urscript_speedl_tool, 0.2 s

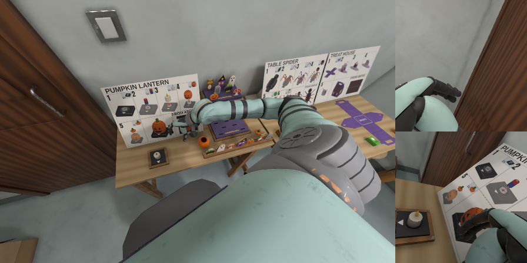R -75 517 308, -14 96 -22, -87 -1 49, 57, tips 12 5 105, 18 74 105, 4 74 105. L -437 15 22, -42 39 82, 89 0 46, 81, tips 13 10 103, 18 -89 104, 3 -89 105. Base. Head -32 54. Camera 630, 3 84 54, 100 -3 0

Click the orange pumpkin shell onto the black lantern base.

speedl(in_tool([-0.103, -0.069, -0.029, 0.20, 0.28, -0.62]), a=5) # right
rq_move(60) # right
set_thumb([0.000, -0.007, 0.000]) # right
set_index([0.000, 0.008, 0.000]) # right
set_middle([0.000, 0.007, 0.000]) # right
speedl(in_tool([0.000, 0.002, 0.000, 0.00, 0.00, 0.00]), a=5) # left
rq_move(0) # left
set_thumb([0.000, 0.000, 0.000]) # left
set_index([0.000, 0.000, 0.000]) # left
set_middle([0.000, 0.000, 0.000]) # left
set_base([0.000, 0.000, 0.00])
set_head([0.00, 0.00])
